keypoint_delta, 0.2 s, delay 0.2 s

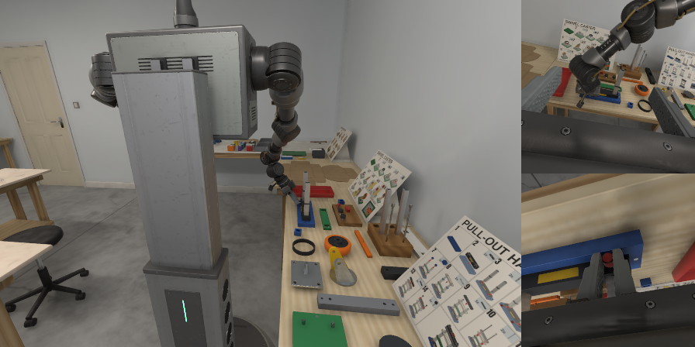R 185 554 1136, 56 83 -7, 13 0 99, 14. L -214 165 1148, 98 15 -13, -13 0 -99, 110. Base. Camera 1353, -1 33 95, 100 2 0

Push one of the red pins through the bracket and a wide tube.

R510500499502500513499500486 L500500500
